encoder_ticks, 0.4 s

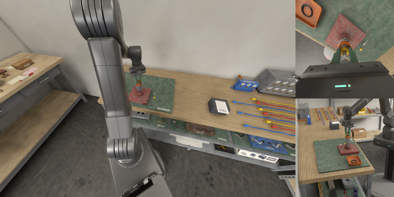R joints 23 33 88 0 60 157, 470 -249 193, 0 0 -100, -1 -100 0, 26. Torso joints 532. Base. Camera -101 -36 708, 56 -29 -77, -46 -89 0
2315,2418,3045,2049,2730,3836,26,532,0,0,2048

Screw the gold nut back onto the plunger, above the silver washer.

2316,2419,3044,2049,2732,3946,38,532,0,0,2048
